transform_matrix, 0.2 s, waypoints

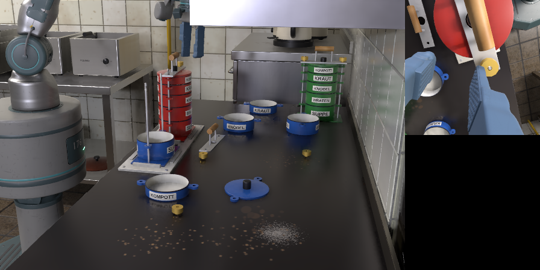R 518 120 270, -7 -1 -100, -78 63 5, 45. Base. Camera 770 -1426 505, -12 94 -32, 99 13 0
matrix: -0.625 -0.778 -0.070 0.518 -0.779 0.627 -0.012 0.120 0.054 0.047 -0.997 0.270; gripper: 0.045
base: 0.000 0.000 0.000

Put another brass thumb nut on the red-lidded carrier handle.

matrix: -0.389 -0.919 -0.064 0.554 -0.912 0.394 -0.119 0.084 0.134 0.012 -0.991 0.256
